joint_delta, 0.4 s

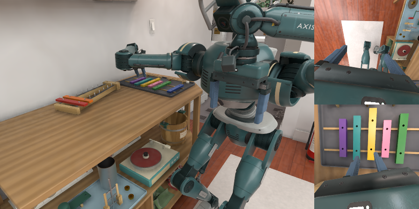R joints 94 39 86 97 78 70 21, 3 -695 92, -37 -15 -92, -43 90 2, 42. L joints 135 50 -105 112 124 -98 61, 364 202 250, 0 0 -100, 0 -100 0, 110. Torso joints 263. Base. Camera 802 433 476, -58 -71 -41, -76 65 -4

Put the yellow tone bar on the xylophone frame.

R478595530457489490588500 L500500500500500500500500 B500500500
